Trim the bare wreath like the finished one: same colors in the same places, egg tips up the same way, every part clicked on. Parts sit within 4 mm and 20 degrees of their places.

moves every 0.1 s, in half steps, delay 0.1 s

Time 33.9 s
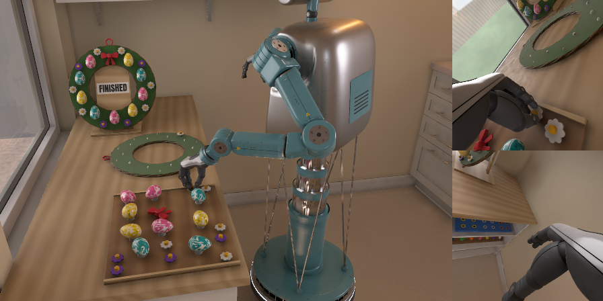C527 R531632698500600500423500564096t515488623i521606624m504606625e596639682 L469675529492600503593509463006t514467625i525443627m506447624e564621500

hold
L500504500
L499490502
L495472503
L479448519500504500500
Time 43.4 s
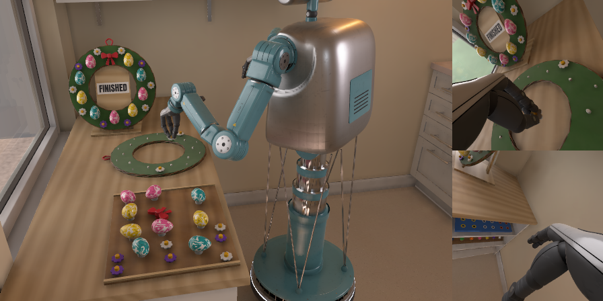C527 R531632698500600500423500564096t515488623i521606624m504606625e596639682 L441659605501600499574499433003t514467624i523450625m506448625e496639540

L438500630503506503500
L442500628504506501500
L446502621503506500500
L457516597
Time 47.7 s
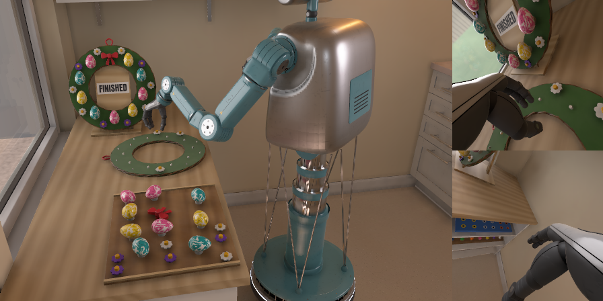C527 R531632698500600500423500564096t515488623i521606624m504606625e596639682 L427661617500600500593500464038t515480624i524427625m506426625e493639551

L525502355498460499500
L525502355498460499500
L524502357498460499500
L524500357498458499500
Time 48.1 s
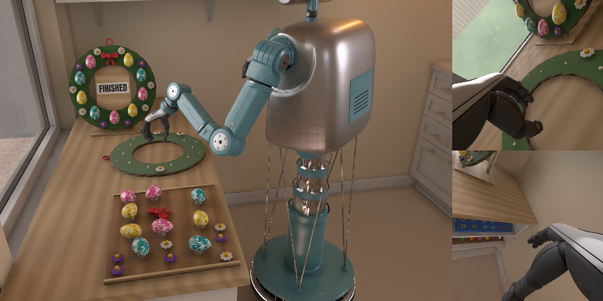C527 R531632698500600500423500564096t515488623i521606624m504606625e596639682 L432661587500600500600500491038t515480624i524427625m506426625e504642533

L525502358498458499500
L525502358498460499500
L524502357498460499500
L525502355500460500500e563490445
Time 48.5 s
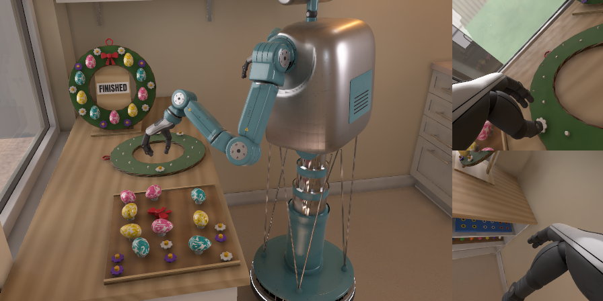C527 R531632698500600500423500564096t515488623i521606624m504606625e596639682 L438661555500600500597500523038t515480624i524427625m506426625e517642520

L525502355498458499500e562488452
L524502357497458500500
L525500358497460500500
L525502358498460499500
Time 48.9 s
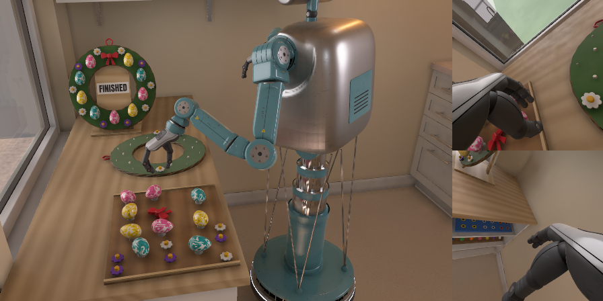C527 R531632698500600500423500564096t515488623i521606624m504606625e596639682 L443661529500600500588500547038t515480624i524427625m506426625e529639512

L525500358498460499500
L525502358500460500500
L525502358499460502500e522486479
L525502358497460500500
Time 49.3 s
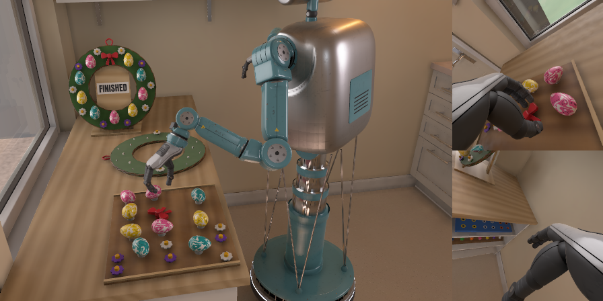C527 R531632698500600500423500564096t515488623i521606624m504606625e596639682 L449661500500600501571499570038t515480624i524427625m506426625e536637509

L524500360497460500500
L523500364498460499500
L522500371498462499500
L516502397500472500500
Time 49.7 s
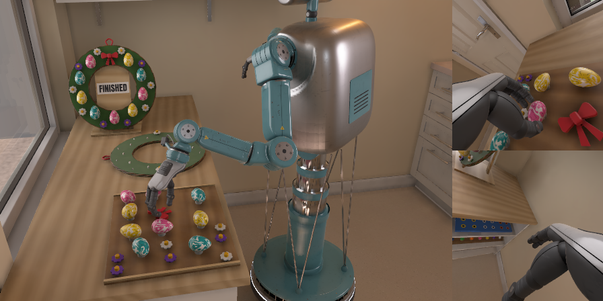C527 R531632698500600500423500564096t515488623i521606624m504606625e596639682 L454661471500600500549499587038t515480624i524427625m506426625e535634505

L512506428499480502500
L506512464497488500500
L501514486
L498510499
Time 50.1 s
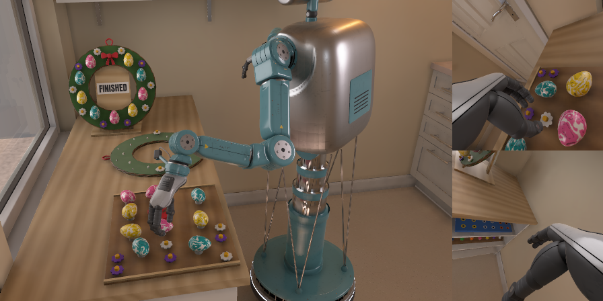C527 R531632698500600500423500564096t515488623i521606624m504606625e596639682 L457663458500600500537500593038t515480624i524427625m506426625e533633503

hold
hold
L500500500
hold
L500510500499500502500t500495500i500504500m500505500
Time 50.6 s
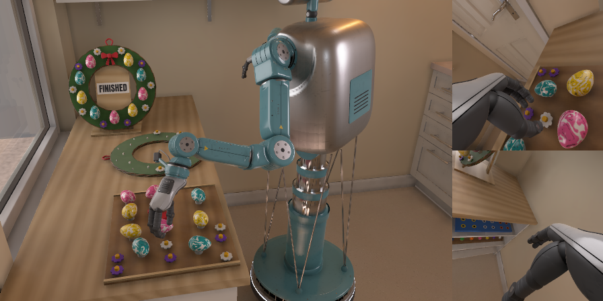C527 R531632698500600500423500564096t515488623i521606624m504606625e596639682 L456664458500600500537500593038t515480624i524427625m506426625e533633504

L502524501493500502500e513504506
L502538501489500504500t500495500i500504500m500505500
L502546501489500504500t500496500i500504500m500505500
L500542503492500504500t500497500i500504500m500505500
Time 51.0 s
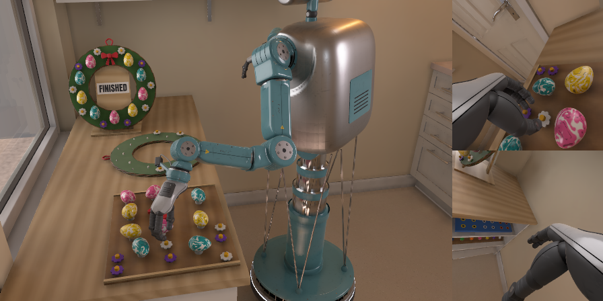C527 R531632698500600500423500564096t515488623i521606624m504606625e596639682 L457669458498600494537506593028t516475624i524431625m506432625e536635506

L500532503t499497500i500504500m501505500
L500518500t499496500i500504500m501505500
L501508498i500504500m500505500
Lt500496500i500504500m500505500
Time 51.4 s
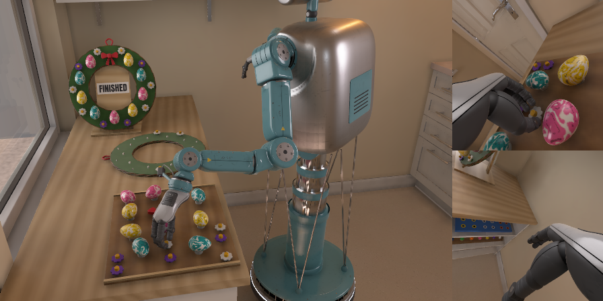C527 R531632698500600500423500564096t515488623i521606624m504606625e596639682 L457675458497600492537509593017t515470624i524437625m507439625e537636508

Lt500496500i500505500m500505500
L500502500t500496500i500505500m500505500
L500506500t500496500i500505500m500503500
Lt500496500i500505500m500499500
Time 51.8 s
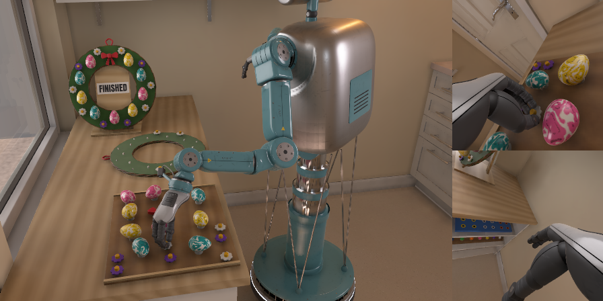C527 R531632698500600500423500564096t515488623i521606624m504606625e596639682 L457675458497600492537509593008t515466624i524442625m507444625e537636508

Lt500501500i500505500
Lt500501500i500505500
Lt500496499i499502499m500503499
Lt501491498i498502498m500505498
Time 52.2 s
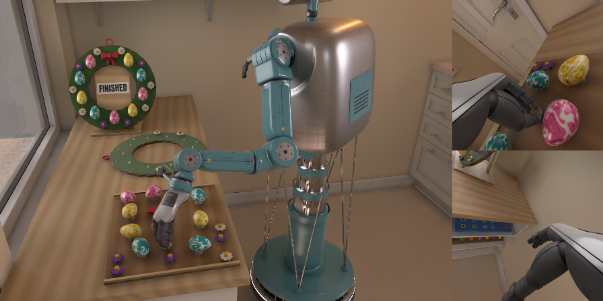C527 R531632698500600500423500564096t515488623i521606624m504606625e596639682 L456675458497600492537509593007t515466624i525446626m507442625e537636508

hold
L500498500i499503499
L500484500m499504499
L497460503500502500500
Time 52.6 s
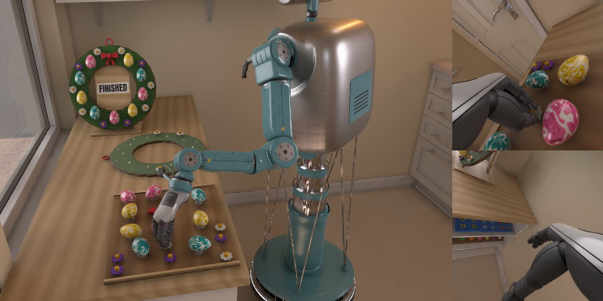C527 R531632698500600500423500564096t515488623i521606624m504606625e596639682 L457675458497600492537509593005t515465624i524445625m507444625e537636508

L496438512501506498500
L488432537504512498500
L479440570504522498500
L472460604505532497500e498498496
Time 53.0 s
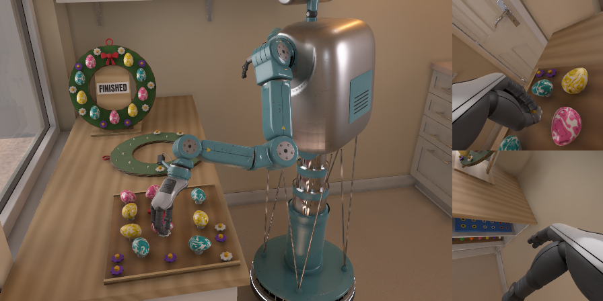C527 R531632698500600500423500564096t515488623i521606624m504606625e596639682 L455663463497600494542507590005t515465625i524446625m506445625e536635506

L471480628505542497500e500502503
L473496641505546497500e500508510
L478502644505546497500e497510513
L485502645505546497500
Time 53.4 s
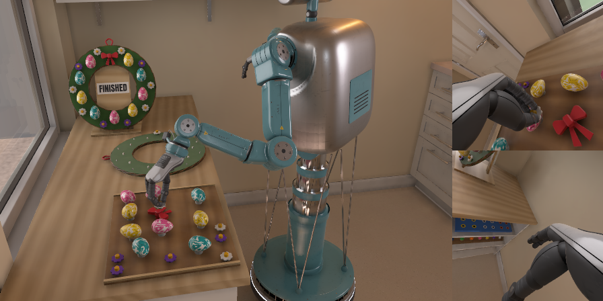C527 R531632698500600500423500564096t515488623i521606624m504606625e596639682 L449659489498600497567504574005t515465625i524446625m506445625e536636507

L492500646505546497500
L501502645504548495500
L506502642503548497500
L512502641503548500500t500492498e488506508
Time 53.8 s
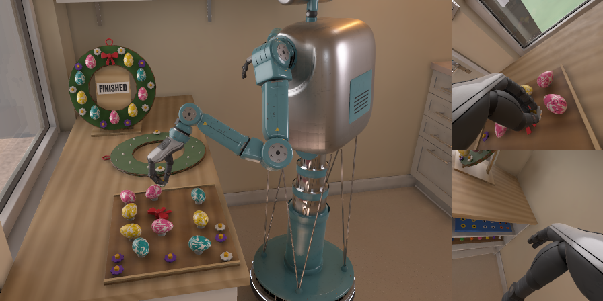C527 R531632698500600500423500564096t515488623i521606624m504606625e596639682 L448659519500600499587500548005t515465625i524446625m506445625e534638510

L517500638502546501500e485506509
L525500634500546500500e483506512
L529500629501546498500e479508516
L533502625503546500500e476508517
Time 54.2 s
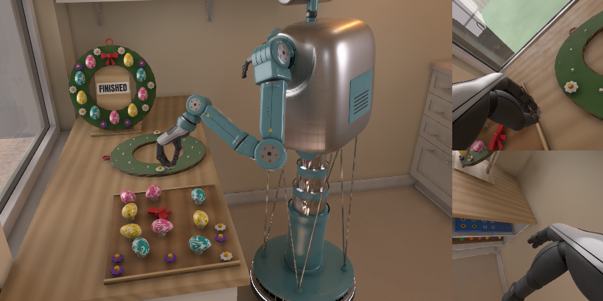C527 R531632698500600500423500564096t515488623i521606624m504606625e596639682 L452659547500600499598500517005t514465625i524446625m506445625e530639512

L536502617503546500500
L534510597501540498500
L527522571501530498500
L517534545501518498500
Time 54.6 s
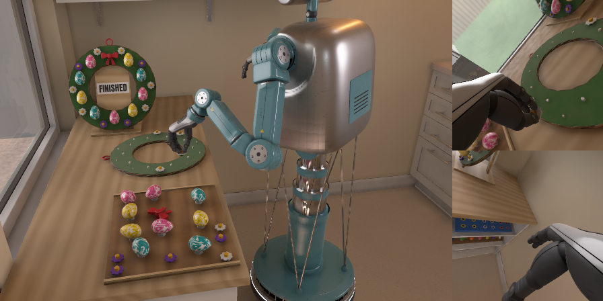C527 R531632698500600500423500564096t515488623i521606624m504606625e596639682 L459660569500600499599500488005t514465625i524446625m506445625e526641515

L508536522
L502528507502502501500
L500514500
hold
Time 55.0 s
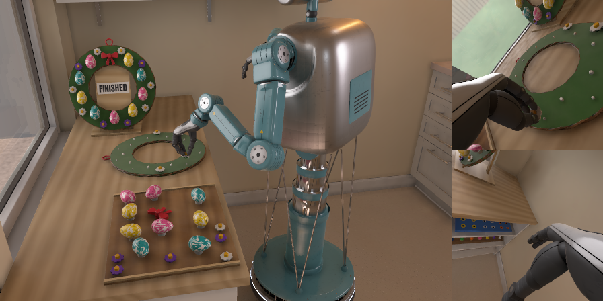C527 R531632698500600500423500564096t515488623i521606624m504606625e596639682 L460666573500600500598500482005t514465625i524446625m506445625e529641516

hold
L500500500
L500502500
L500510500500496500500
L502518501500492500500
